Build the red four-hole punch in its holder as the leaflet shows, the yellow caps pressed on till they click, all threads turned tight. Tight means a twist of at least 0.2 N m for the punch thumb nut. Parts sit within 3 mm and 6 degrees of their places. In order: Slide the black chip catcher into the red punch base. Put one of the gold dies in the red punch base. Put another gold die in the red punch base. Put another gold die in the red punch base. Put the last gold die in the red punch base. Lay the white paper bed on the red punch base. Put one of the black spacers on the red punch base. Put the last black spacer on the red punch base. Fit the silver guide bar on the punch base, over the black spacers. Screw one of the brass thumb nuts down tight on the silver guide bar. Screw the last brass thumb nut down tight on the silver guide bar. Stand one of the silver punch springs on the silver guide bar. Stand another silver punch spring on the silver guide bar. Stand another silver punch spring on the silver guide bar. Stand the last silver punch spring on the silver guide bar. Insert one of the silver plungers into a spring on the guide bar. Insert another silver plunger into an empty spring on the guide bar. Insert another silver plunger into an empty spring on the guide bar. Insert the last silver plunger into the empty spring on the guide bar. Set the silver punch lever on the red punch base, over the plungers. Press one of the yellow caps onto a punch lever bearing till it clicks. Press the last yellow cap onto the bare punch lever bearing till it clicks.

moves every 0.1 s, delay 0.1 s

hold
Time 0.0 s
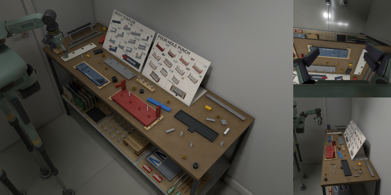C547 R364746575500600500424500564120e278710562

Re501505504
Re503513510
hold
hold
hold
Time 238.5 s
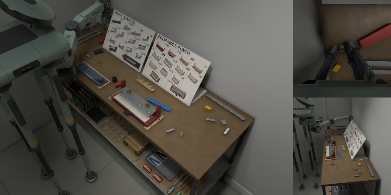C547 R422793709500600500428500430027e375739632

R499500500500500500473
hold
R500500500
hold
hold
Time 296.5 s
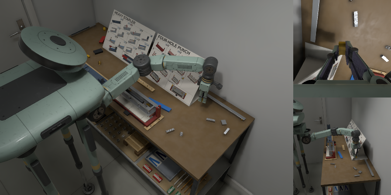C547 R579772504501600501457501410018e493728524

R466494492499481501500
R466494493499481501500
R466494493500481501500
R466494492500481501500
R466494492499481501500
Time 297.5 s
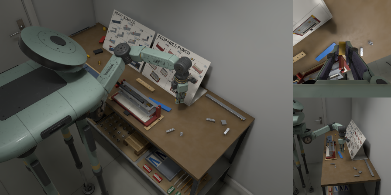C547 R542765495501600501527501404018e467721541

R466494493499481501500
R466494493499482501500
R466494492499481501500
R467494492500481501500e477492504
R469497493500483501500
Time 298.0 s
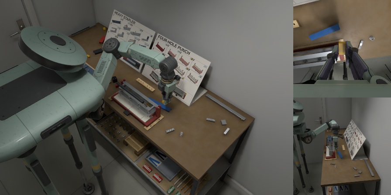C547 R523762491500600501559500419018e453715545

R480507496499489500500
R491516498499494500500
R497513499
hold
hold
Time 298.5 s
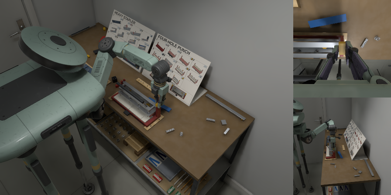C547 R516766490500600500570500429018e446715546

R500500500
R501501500
R500506500500500501500
R500510500
R500510500
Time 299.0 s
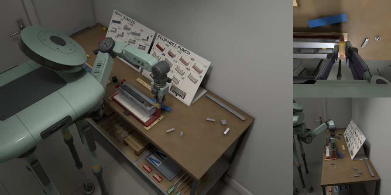C547 R516767490499600500570501429018e447716547

R500508500
R500505500
hold
hold
hold
R500505501
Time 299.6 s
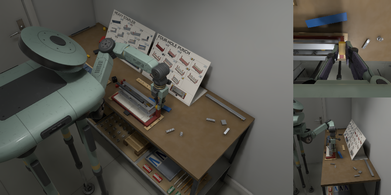C547 R515770489500600500570500429018e447717547

R500508501
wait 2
R501506501
R501503501
R501501501
R500499501
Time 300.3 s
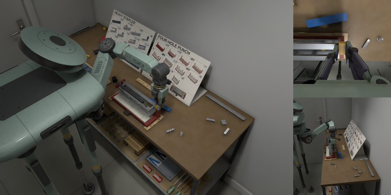C547 R515770489500600500570500429018e447717547

R500498501
hold
hold
R501498501500500500510
hold
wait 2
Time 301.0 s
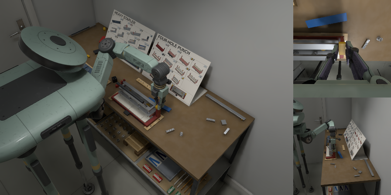C547 R516770490500600500570500429023e446717547

hold
hold
R499495500
R499485499
R500479499
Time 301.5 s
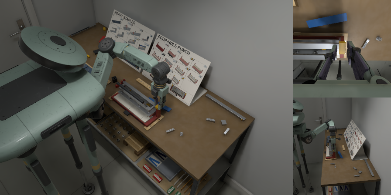C547 R515768490500600500570500429028e446716547

R501479500
R500485500
R500494500
hold
hold
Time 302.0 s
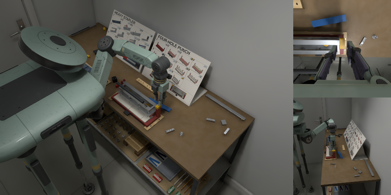C547 R516760490500600500570500429028e446712545

R500500500
B500501500
B501504500
B501507500
B502511500
B502515500
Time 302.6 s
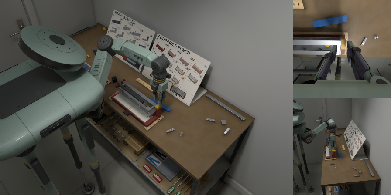C547 R514760491500600500570500429028e445712547

B503518500
B503521500
B504525501
B505528501
B505530500
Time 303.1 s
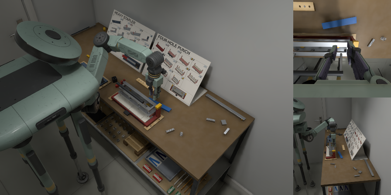C547 R507760501500600500570500429028e439712556

B505533500
B506536500
B506538500
B506539500
B506541501
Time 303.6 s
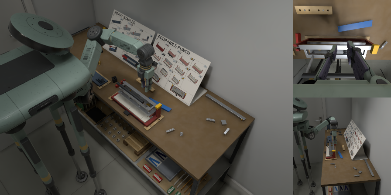C547 R496760517500600500570500429028e428712571

B507543501
B507543500
B507543500
B507543501
B507544501
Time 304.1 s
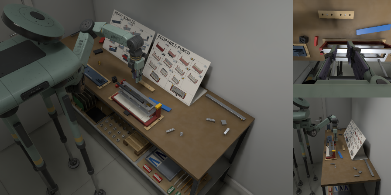C547 R482760537500600500571500429028e414712590

B507544500
B507543500
B507542500
B507540500
B506540501
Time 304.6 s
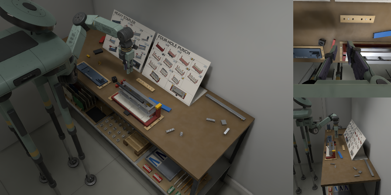C547 R468760556500600500571500429028e400712610

B506537501
B506535500
B505532500
B504529500
B504527500
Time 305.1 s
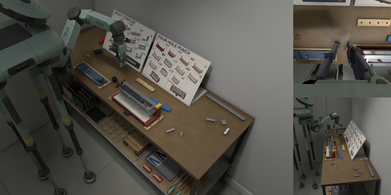C547 R457760573500600500571500429028e388712627

B504524500
B504520501
B503517501
B502514500
B501510500
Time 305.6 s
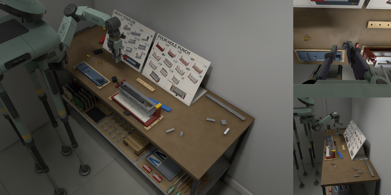C547 R450760583500600500571500429028e380712637

B501506500
hold
hold
hold
hold
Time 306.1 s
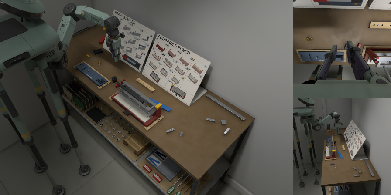C547 R448760584500600500571500429028e378712639

hold
R494500509500504500505
R488501518501509500500
R481502527501514500500
R477502533501517500500
R476501536501518499500e457509505
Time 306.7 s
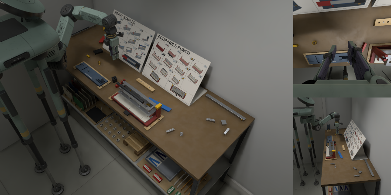C547 R443760591500600501561501421033e371716642

R476501537501518499500e454504501
R475502537501518500500e454498496
R475502537501518500500e456502495
R475502537502518500500e458500492
R476502537502519500500e462501491
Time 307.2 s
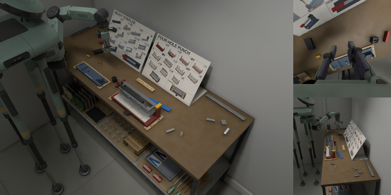C547 R430761611502600502532501405033e347720642

R478502537502519500500e465498489
R480502539502518500500e470504491
R483501539502518500500e477503492
R485501541502519500500e480499491
R488501543502518501500
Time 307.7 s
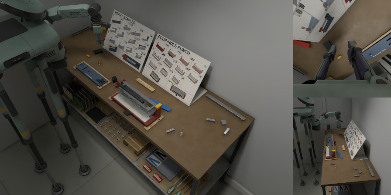C547 R418762632504600504497504400033e328721637

R491501544502518501500
R494502543502518500500e497502499
R496502545503518500500e499495498
R496500546503518501500e503498501
R497501545503518501500
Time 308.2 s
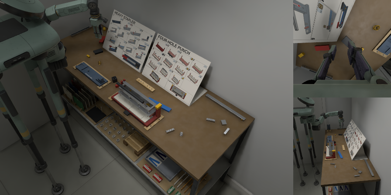C547 R414763657505600505463507407033e324722636

R498502547503519500500
R498501547503519500500
R498501545503518500500
R497501545503518500500
R498501546503518501500
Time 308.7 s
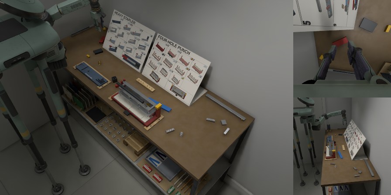C547 R412764682506600507434509426033e329726639

R498501546503518501500
R498502546503519500500
R498501545503518500500
R498501545503518500500
R499504545504518500500
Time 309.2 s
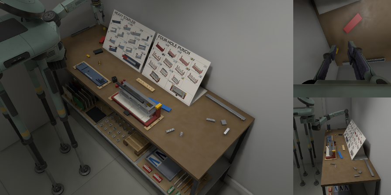C547 R410764707508599508412511453033e341728643

R499517540504515500500
R500531532503512500500
R501542518502507501500
R502547506
R502539501
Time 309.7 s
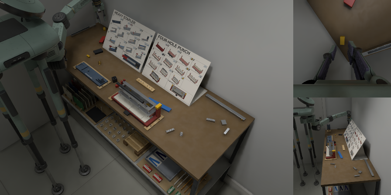C547 R408777726510599509403512477033e353733646

R501528500
R500515500
hold
hold
R501500499
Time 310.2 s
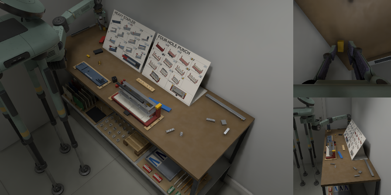C547 R409790726510599510403512477033e351740647

hold
R501501500500501500500
R502505502
R503509504500502500500
R503511503
